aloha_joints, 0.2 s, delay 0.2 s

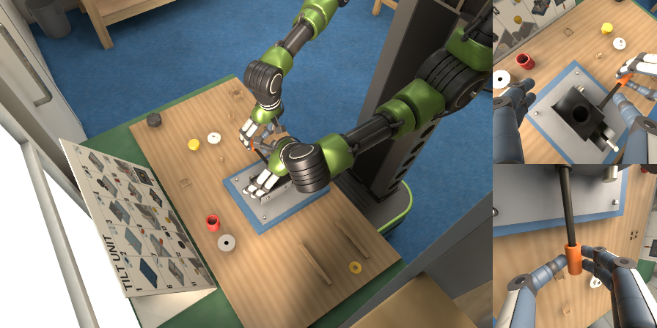R joints -22 1 82 5 -96 23, 472 -78 66, 45 -1 -89, 89 0 45, 17, tips 0 -18 144, 12 15 146, -12 16 147. L joints -3 9 76 51 -99 33, 536 53 139, 33 -46 -83, -77 -64 5, 114, tips 0 66 146, 12 -65 147, -12 -65 147. Torso joints 807. Base. Camera 793 457 886, -27 -49 -83, -85 53 -4
[-0.049, 0.161, 1.334, 0.893, -1.731, 0.570, 0.90, 0.000, 0.066, 0.146, 0.012, -0.065, 0.147, -0.012, -0.065, 0.147, -0.389, 0.024, 1.432, 0.080, -1.673, 0.396, 0.13, 0.000, -0.018, 0.144, 0.012, 0.015, 0.146, -0.012, 0.016, 0.147, 0.807, 0.000, 0.000, 0.000]

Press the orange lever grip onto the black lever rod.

[-0.049, 0.159, 1.337, 0.892, -1.731, 0.570, 0.63, 0.000, 0.048, 0.146, 0.012, -0.047, 0.147, -0.012, -0.047, 0.147, -0.394, -0.003, 1.497, 0.082, -1.711, 0.405, 0.22, 0.000, -0.025, 0.145, 0.012, 0.022, 0.146, -0.012, 0.023, 0.147, 0.806, 0.000, 0.000, 0.000]
